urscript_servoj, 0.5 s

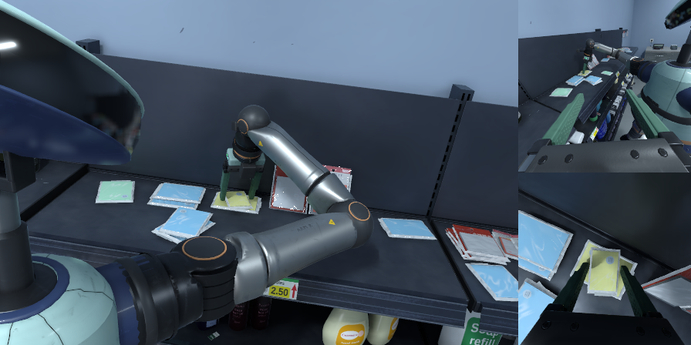R joints 86 97 -60 107 -94 97 32, 366 -527 1125, 33 -15 -93, -39 -92 1, 61. L joints 75 38 -30 88 -41 90 -37, 385 98 1317, -31 -92 -24, -95 31 3, 80. Torso joints 380. Camera -359 43 1588, 69 -60 -40, -62 -78 10
servoj([1.5009, 1.6864, -1.0531, 1.8627, -1.6458, 1.6892, 0.5505]) # right
rq_move(62) # right
servoj([1.3148, 0.6568, -0.5294, 1.5402, -0.7229, 1.5652, -0.6508]) # left
rq_move(0) # left
set_torso([0.380])

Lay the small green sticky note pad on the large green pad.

servoj([1.5173, 1.6645, -1.0178, 1.8458, -1.6435, 1.7404, 0.5480]) # right
rq_move(46) # right
